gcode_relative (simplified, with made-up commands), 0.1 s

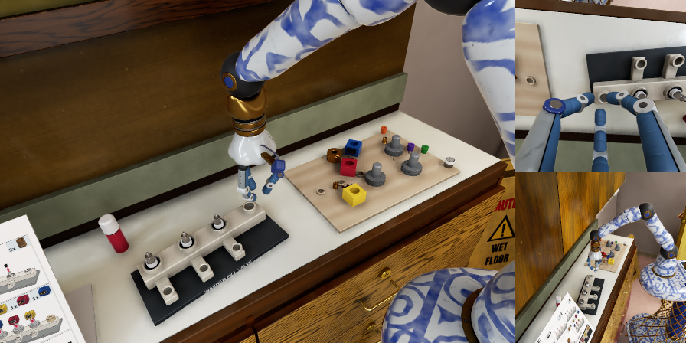R 540 -11 119, 1 0 -100, 77 64 1, 22, tips 0 -19 147, 17 10 147, -16 9 147. Base. Camera 198 358 562, 53 -58 -62, -78 -61 -9

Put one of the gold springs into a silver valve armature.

G91 G1 X-9.1 Y-21.0 Z-1.1 A0.0 B0.3 C-0.3 S21.6
